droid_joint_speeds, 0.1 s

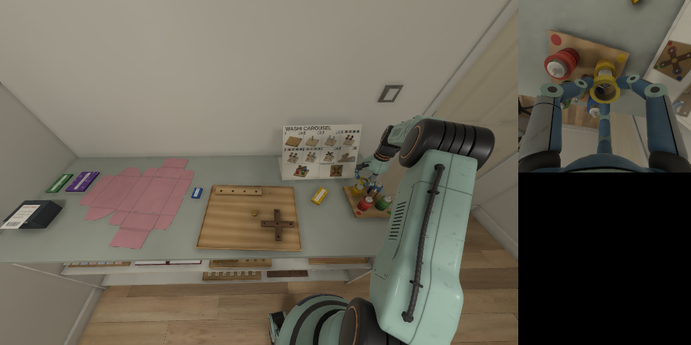R joints 36 51 70 3 55 -16, 505 -371 131, 0 0 -100, 93 -36 0, 39, tips 0 -27 146, 24 14 146, -24 14 146. Torso joints 315. Base. Head -8 48. Camera 47 200 766, 67 -9 -74, -13 -99 0

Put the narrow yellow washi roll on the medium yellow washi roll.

[-0.02, 0.11, 0.07, -0.01, -0.25, 0.02, 0.83, 0.000, 0.000, 0.000, 0.000, 0.000, 0.000, 0.000, 0.000, 0.000, 0.000, 0.000, 0.000, 0.00, 0.00, 0.00]
